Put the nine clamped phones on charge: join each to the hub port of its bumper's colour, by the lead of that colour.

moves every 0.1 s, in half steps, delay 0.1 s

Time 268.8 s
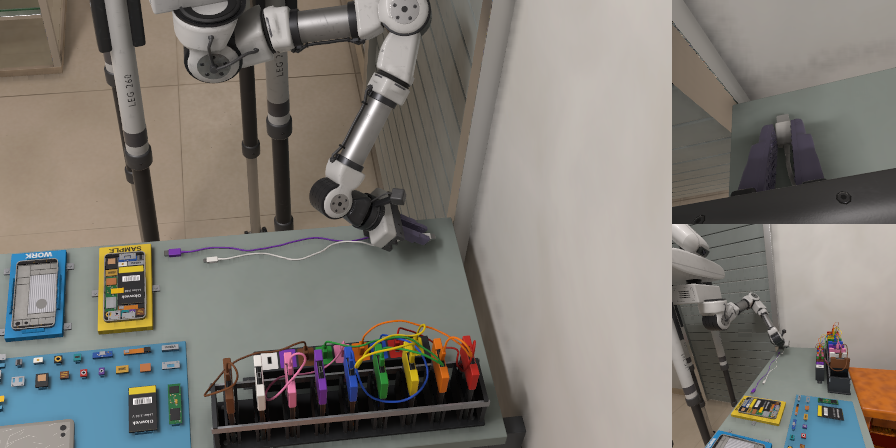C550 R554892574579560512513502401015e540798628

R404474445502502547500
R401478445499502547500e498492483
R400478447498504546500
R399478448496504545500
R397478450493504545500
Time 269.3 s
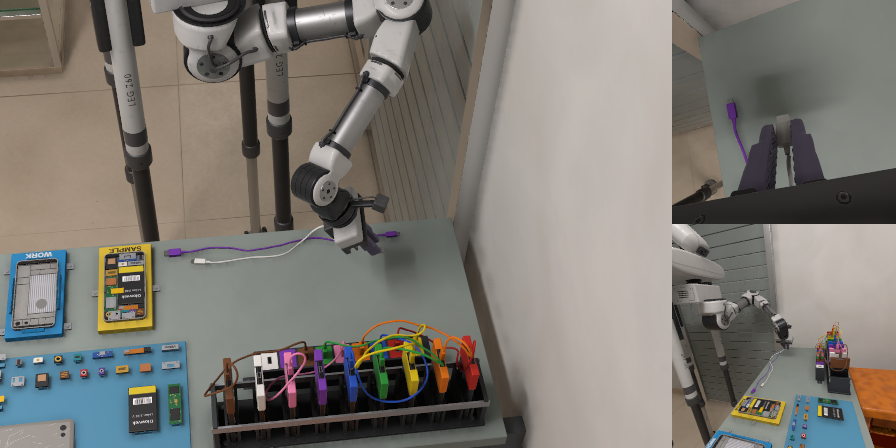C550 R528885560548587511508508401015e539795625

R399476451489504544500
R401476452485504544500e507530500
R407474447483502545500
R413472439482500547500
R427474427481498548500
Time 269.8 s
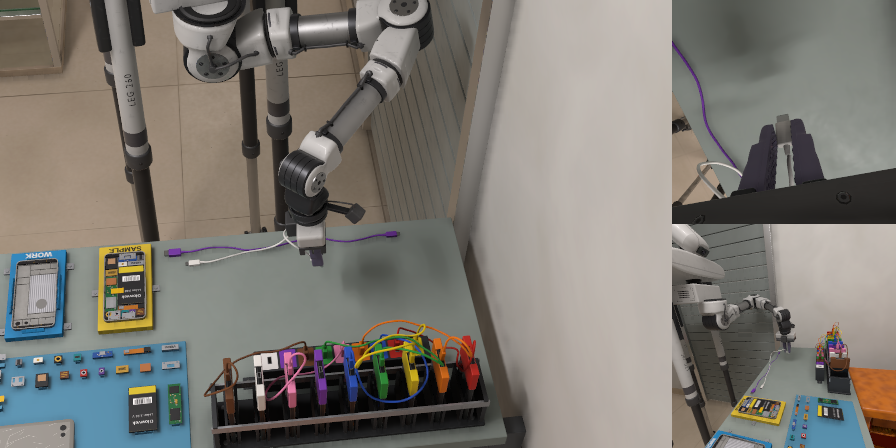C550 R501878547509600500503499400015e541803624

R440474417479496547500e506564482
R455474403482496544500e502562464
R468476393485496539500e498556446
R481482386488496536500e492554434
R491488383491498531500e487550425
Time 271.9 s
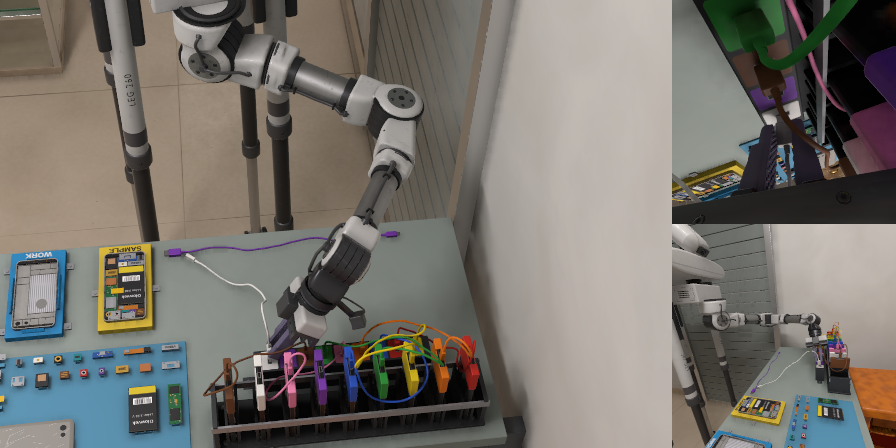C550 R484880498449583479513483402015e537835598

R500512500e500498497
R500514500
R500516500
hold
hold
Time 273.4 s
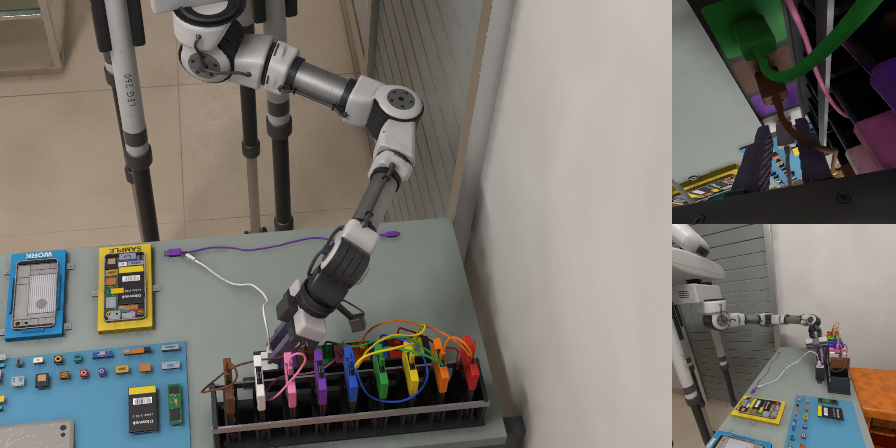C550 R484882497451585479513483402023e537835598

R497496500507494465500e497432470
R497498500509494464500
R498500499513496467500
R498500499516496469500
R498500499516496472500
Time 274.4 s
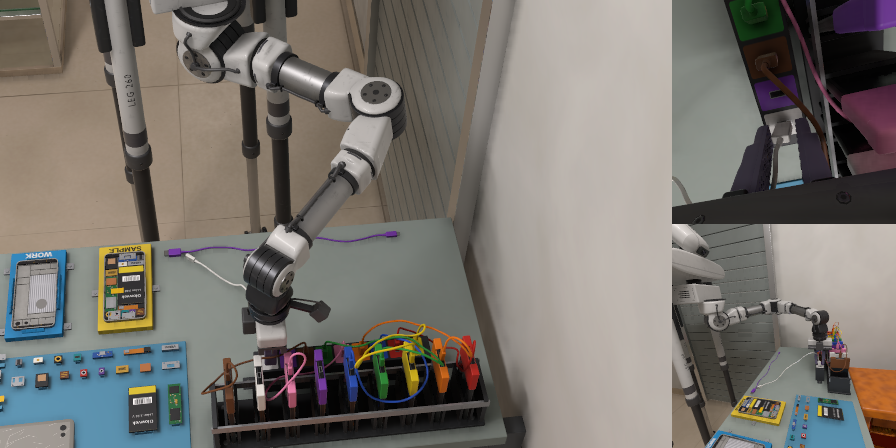C550 R483880496500600499513499401023e527810576

hold
R500500500500500500477
hold
hold
hold
hold
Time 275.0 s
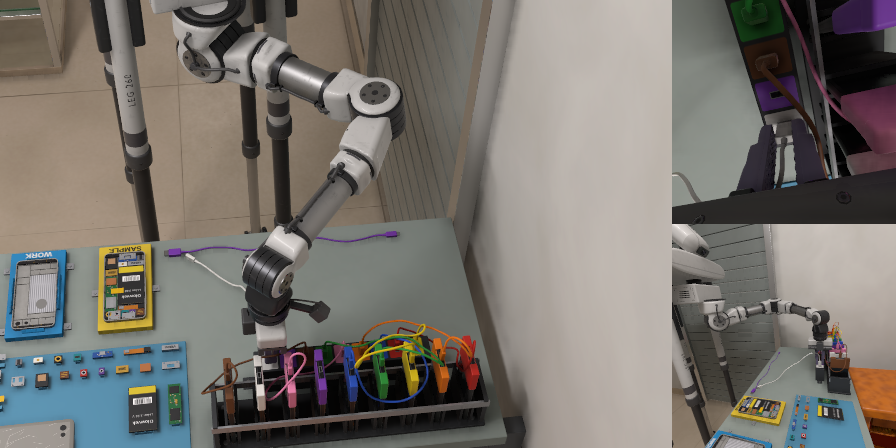C550 R483880496500600499513499401015e527810575

hold
R499502502
R499506502
R499512502
R499518502
R499524502
R499526502
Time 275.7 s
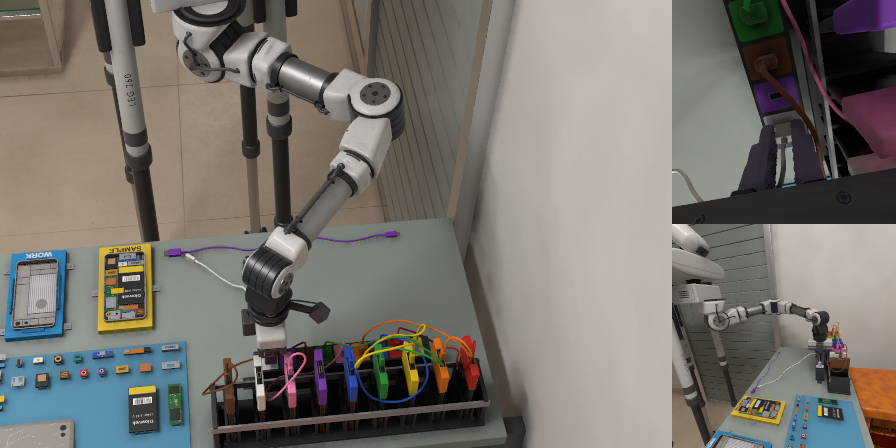C550 R483881496500600499513499401015e527810575

R499530502
hold
R499524502
R499512502
R499504502
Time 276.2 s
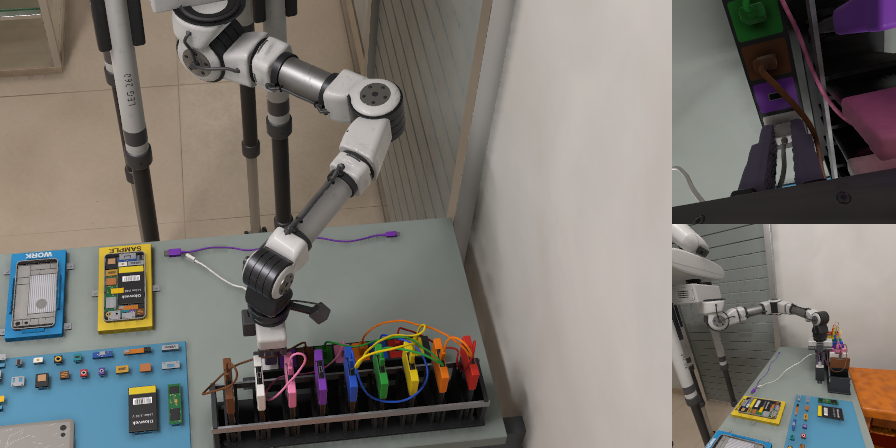C550 R483881496500600499513499401015e527811575

R499502502e498492499
R499500502
hold
hold
R499500502503500500510
R499500502503500500508
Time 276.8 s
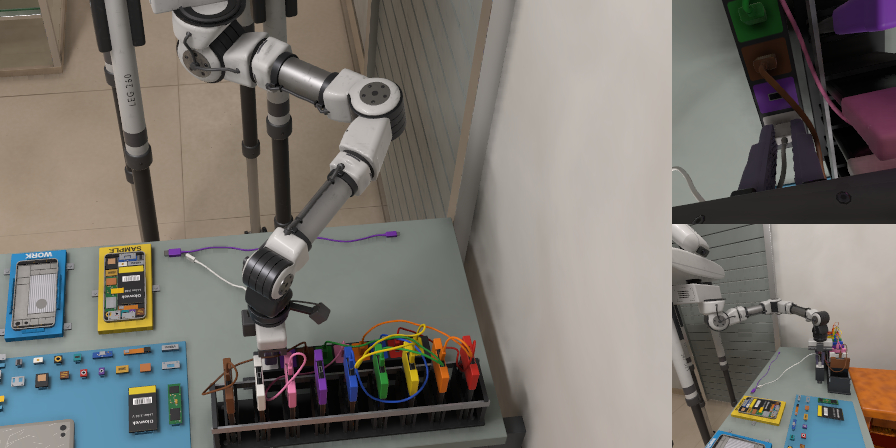C550 R483881496500600499513499401015e527810575

hold
hold
hold
hold
R504484501
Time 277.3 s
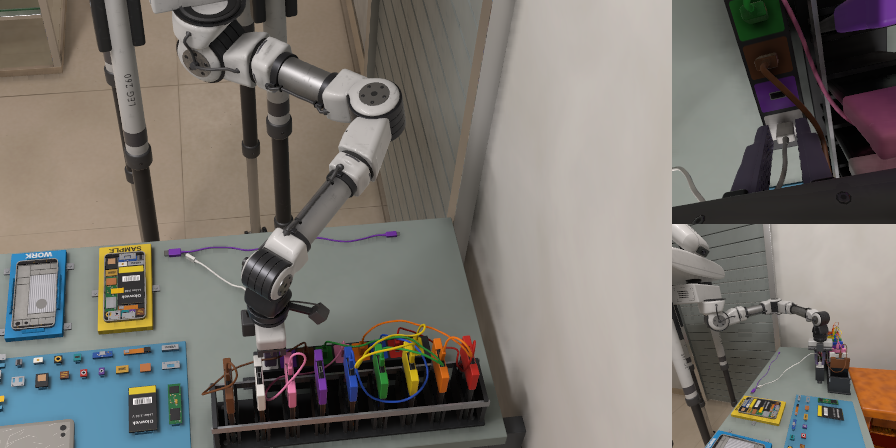C550 R483881497500600500513500401023e527810575

R513458502
R521432508500498500500
R523412520502494501500e510454530
R511424548506480505495e512454537
R489460584514460508500e521470551
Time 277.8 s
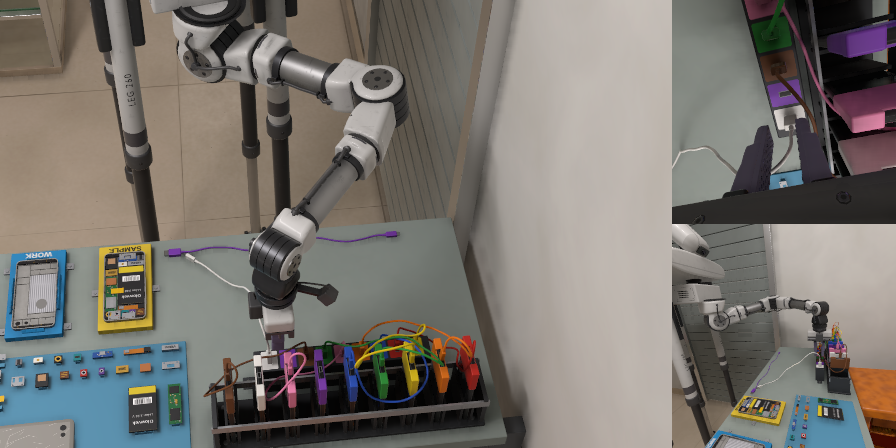C550 R487868499500600501515501401023e528803579

R473492605520446510500e525486557
R462512609524438511500e521494551
R457522603527432511500e519500547
R456526595530426510500e516504542
R455530586536422509500e513506535
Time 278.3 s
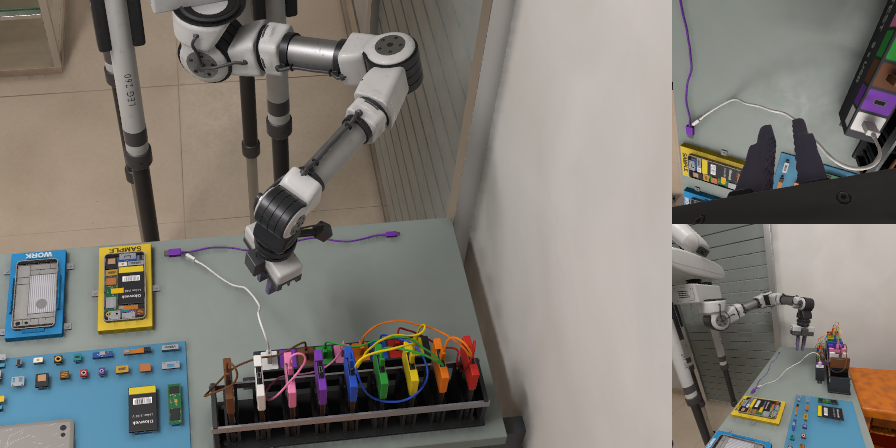C550 R480865525488598515560519422018e534799593

R450532575540420507500e511508526
R447534567544418508500e506512515
R445534559548420506500e508512513
R445534553552422504500e503512502
R444534548557424501500e502514497
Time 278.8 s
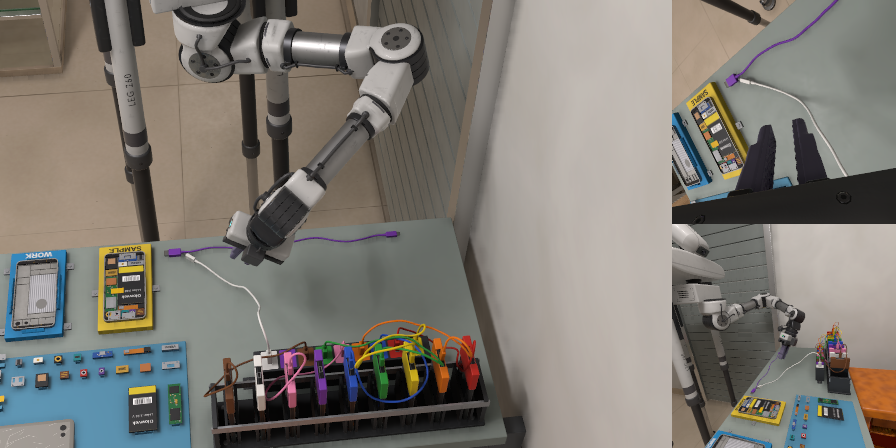C550 R467874545463588531591540495018e537801600

R446534545561428499500e500518490
R449536541564434498500e501524488
R454538538562442497500e501526486
R460540533558450496500e499532484
R470544523544464495500e503552492
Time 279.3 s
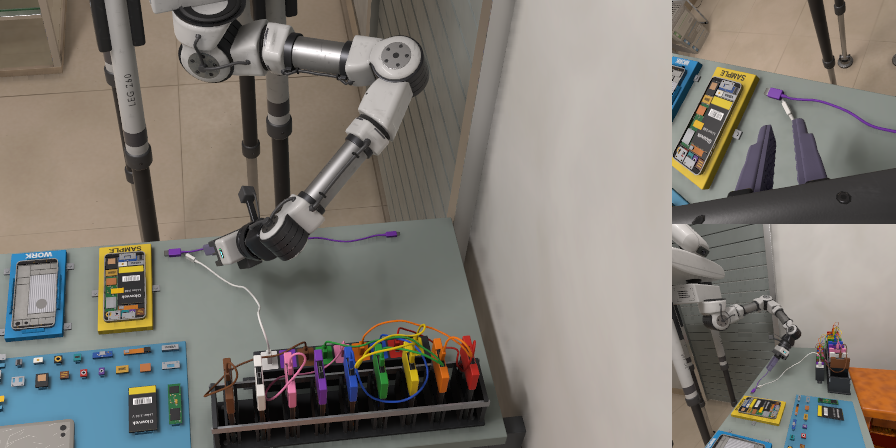C550 R453884557440567543570518569018e537806597

R484546511522482497500e504562498
R494536505508494499500
R499518502
hold
hold
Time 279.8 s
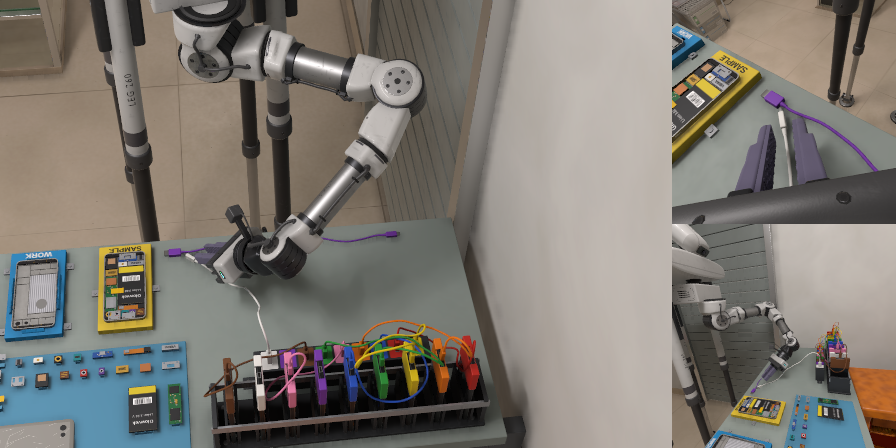C550 R448894561433559546557500582018e538817596

hold
hold
hold
R500498500
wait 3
R485508506
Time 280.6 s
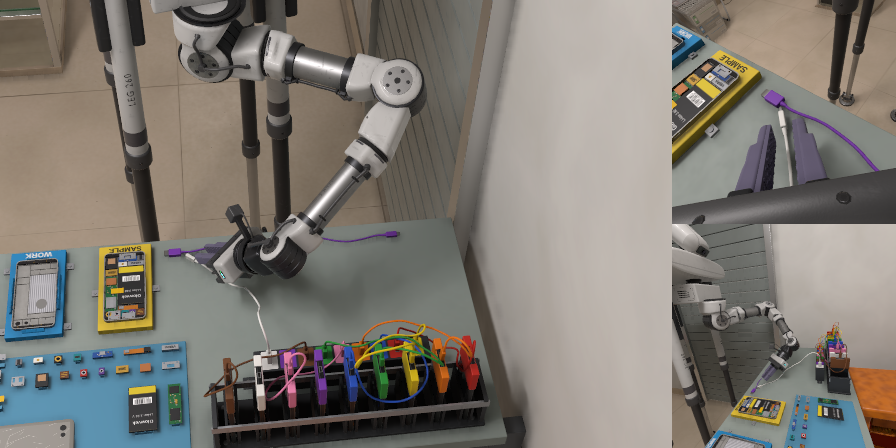C550 R449893561433559546557500582018e538816596

R472518514500498500500
R468526516500496500500
R474528515
R484526508
R493522502
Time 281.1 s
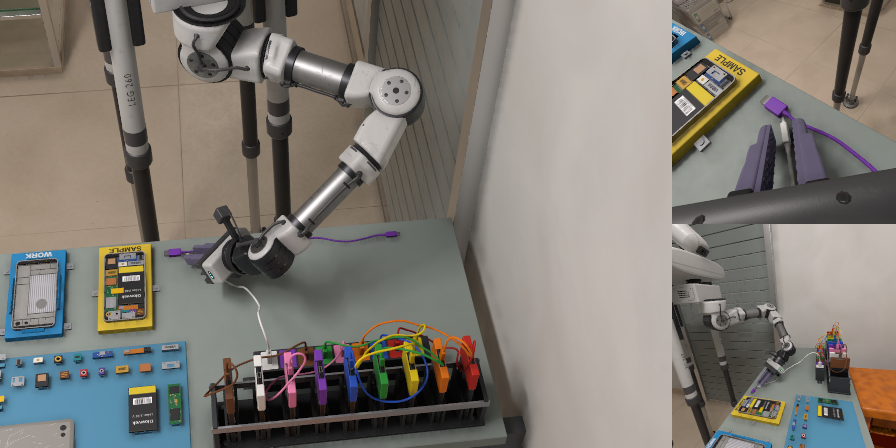C550 R442899564433559545555500583018e537820594

R500514500
hold
R500504500500498500482
hold
hold
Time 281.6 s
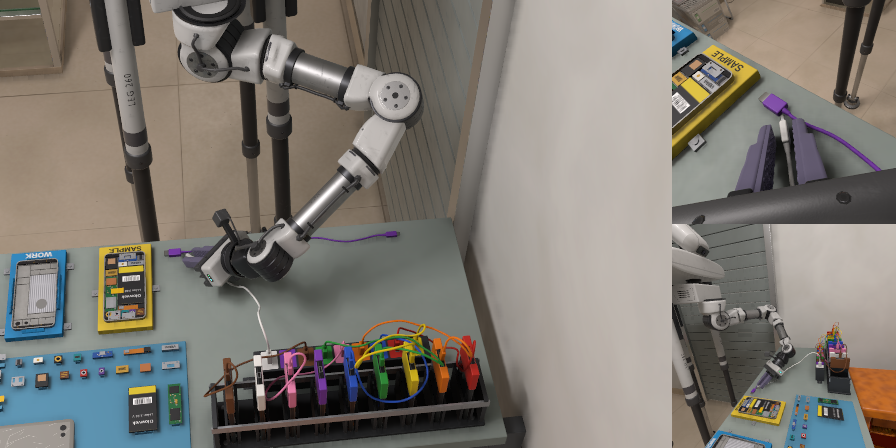C550 R442901564432558545555500584017e537822594

R500504497498500499500
hold
hold
hold
hold
R503478492497500498500e502476501
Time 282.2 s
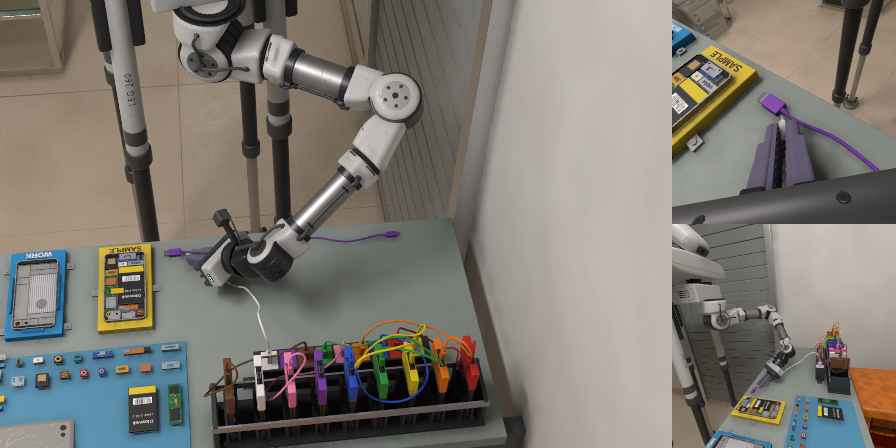C550 R442901565433558545555500583006e537822594

R511450486491502496500e502448507
R527436468476506489500
R544434448462512484500
R555436434456516479500
R557440428451518475500e486414515
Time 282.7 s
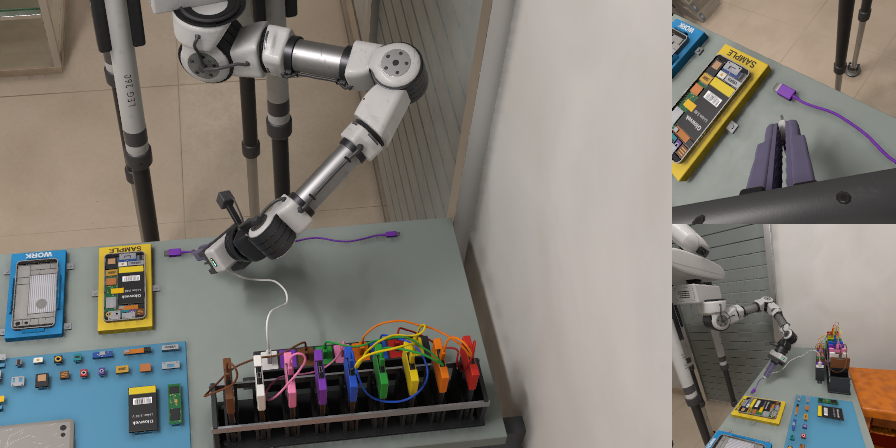C550 R449887555441573535561512578006e537808596

R558444423451522473500e486420515
R555446421453522472500e494456515
R550446417453522472500e499488512
R548448413453522472500e498494503
R543448410456522472500e498498493
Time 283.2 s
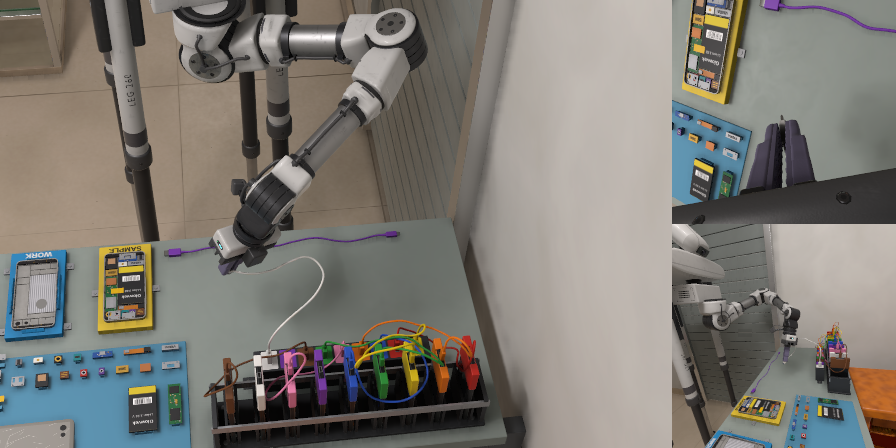C550 R463871533467594505580525554006e535793601

R538450406459522471500e496500485
R534452403461520473500e487486475
R528454401461518473500e489494472
R527456398463516472500e491508466
R527460395465514473500e485502461
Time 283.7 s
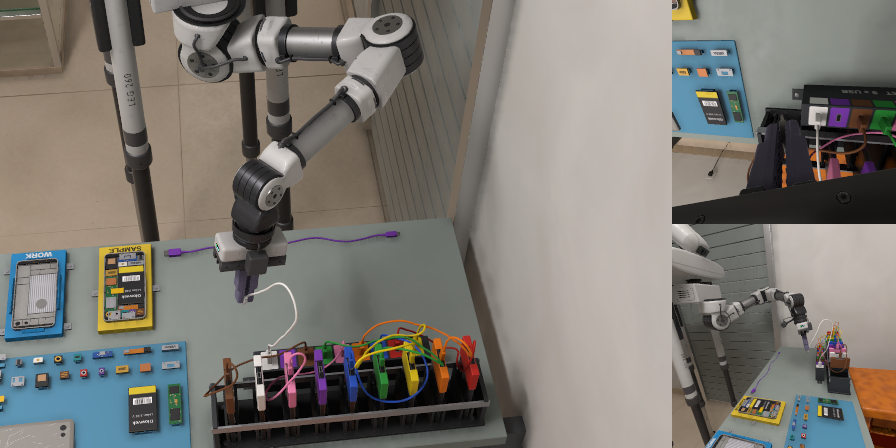C550 R472857507490596473594518528006e533791596

R524464395467512475500e479488462
R524468398467512475500e479486464
R523484407470510477500e483496467
R519502422474506481500e486504469
R511526453486504489500e494514478
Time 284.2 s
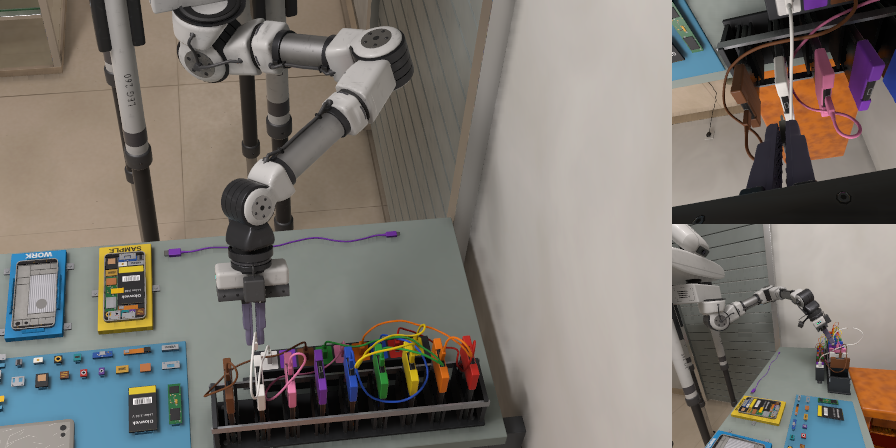C550 R479849480506584446599502514006e528790586

R502540484495502496500
R500532500
hold
hold
hold
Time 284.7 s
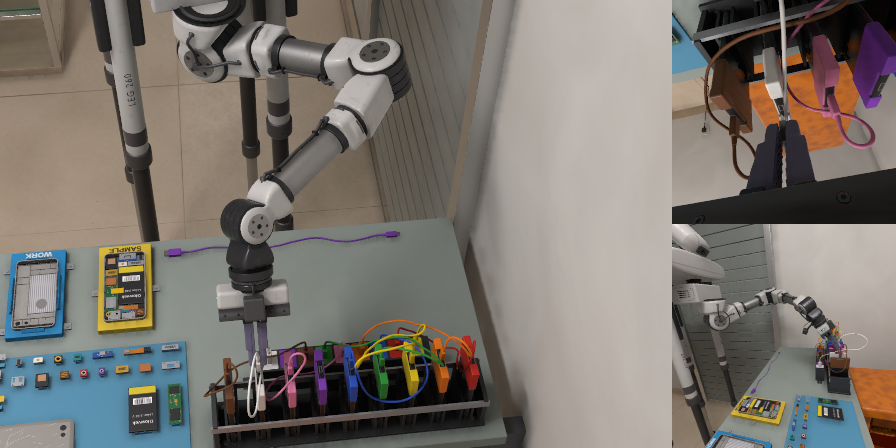C550 R480855476508581442599499513006e528794582

hold
R499500494
R498502489
R498506489
R499508494
R500510497
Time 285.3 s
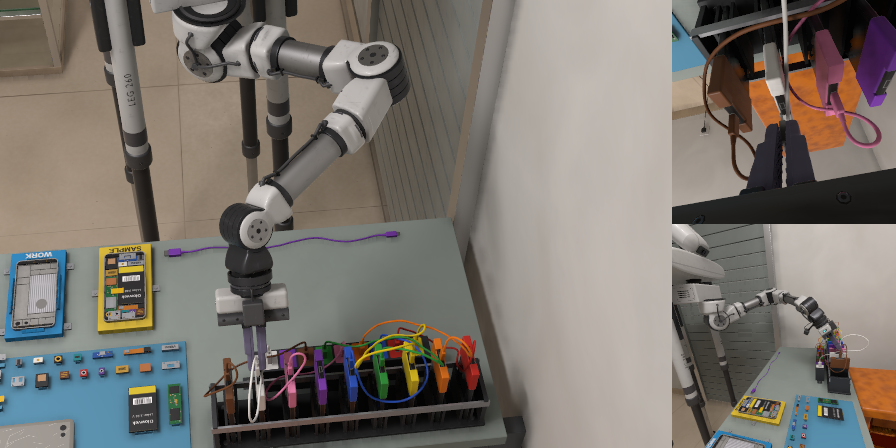C550 R479855474508581443599499513006e527794581

R500510500
R500512500
R500510500
R500506500
R500506500500500500500
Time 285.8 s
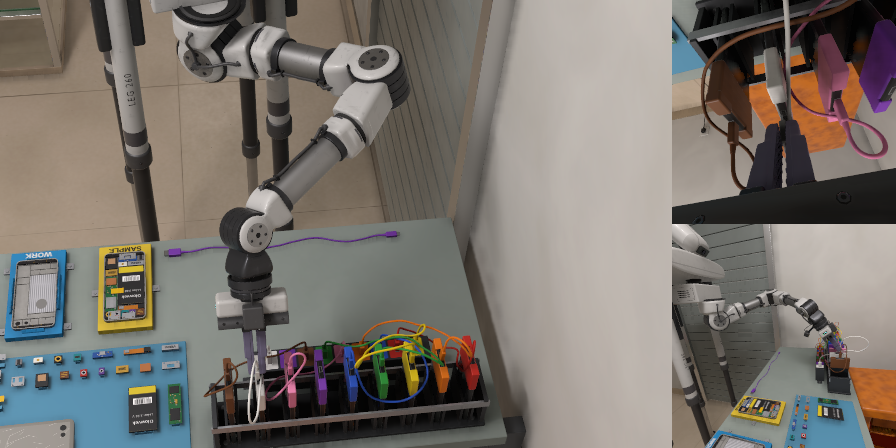C550 R479857474509581442599499513006e527796580

hold
hold
R500502500
R500500500
R502500504
R502500507
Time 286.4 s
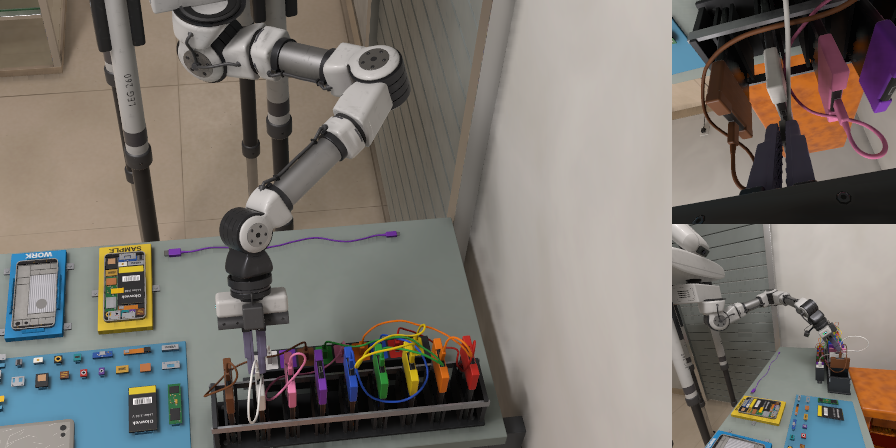C550 R479857474508581442599499513006e527796580

R504500505
R504500505
hold
R502500501
Re497492500
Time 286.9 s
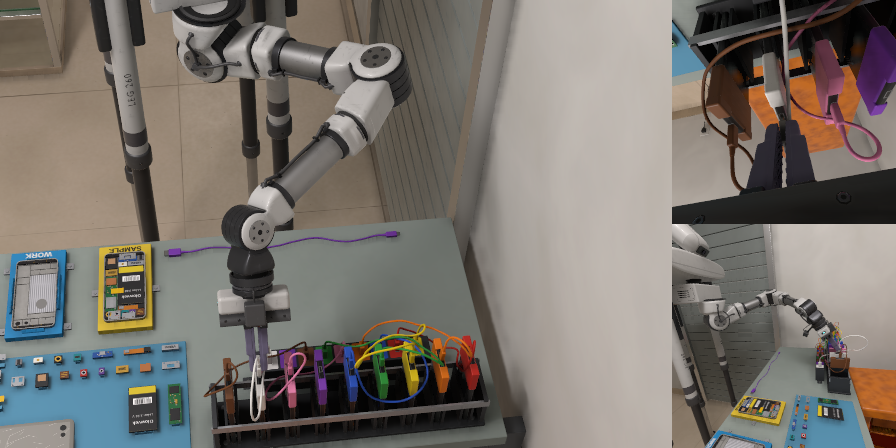C550 R480857475508581442599499513006e528796582

hold
hold
R500500500
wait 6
R500502500
R500506500
R500510500
R500512500
